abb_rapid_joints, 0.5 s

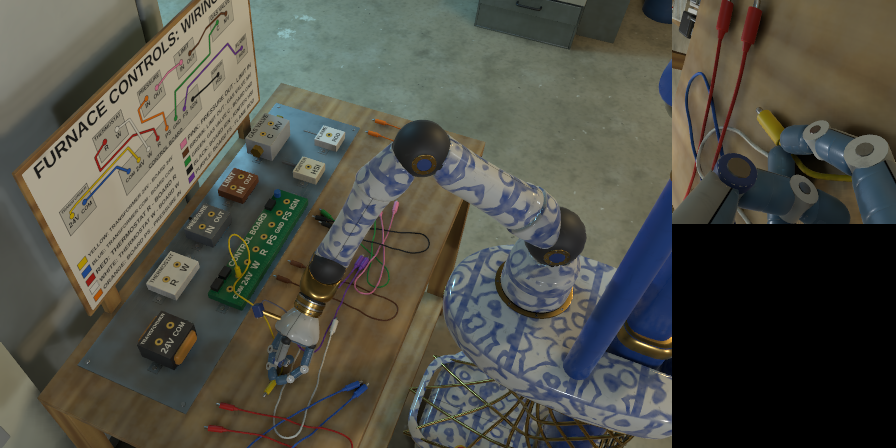R joints -17 48 11 110 100 34 27, 475 377 853, 11 75 -65, -9 -64 -76, 13, tips 0 28 103, 7 2 143, -8 2 143. Torso joints 537. Base. Camera 126 877 2071, 26 -58 -77, -91 -41 1
MoveAbsJ [-17.0,47.7,10.8,110.1,100.2,33.7,27.5], vmax, fine, tool0;
g_MoveTo 13.4;
Set_thumb [0.0,28.5,102.6];
Set_index [7.3,2.0,143.3];
Set_middle [-7.7,2.2,142.8];
Set_torso [537.5];
Set_base [0.0,0.0,0.0];

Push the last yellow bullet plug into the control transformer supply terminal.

MoveAbsJ [-17.0,47.8,10.8,110.0,100.1,33.8,27.5], vmax, fine, tool0;
g_MoveTo 0.0;
Set_thumb [0.0,28.4,102.6];
Set_index [-3.4,3.0,138.2];
Set_middle [3.7,2.3,137.1];
Set_base [0.1,-0.1,0.0];
